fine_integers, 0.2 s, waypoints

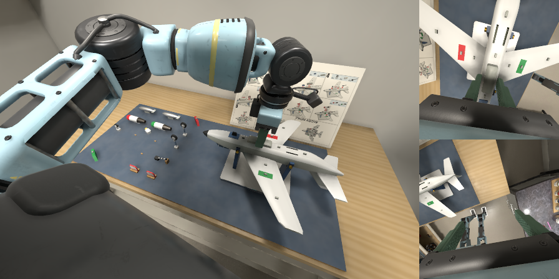R 421 -304 364, 0 0 -100, 0 -100 0, 110. L 537 62 169, 0 0 -100, -99 -13 0, 33. Base. Head 29 46. Camera 191 38 493, 61 33 -72, 48 -88 0
42085,-30358,36353,-31413,19,6,11000,53744,6190,16861,23650,-20668,21,3280,0,0,0,5002,8078

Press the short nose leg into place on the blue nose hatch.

42067,-30367,36327,-31411,22,6,11000,53724,6233,17762,23634,-20659,-15,3280,-5,13,0,4988,8056
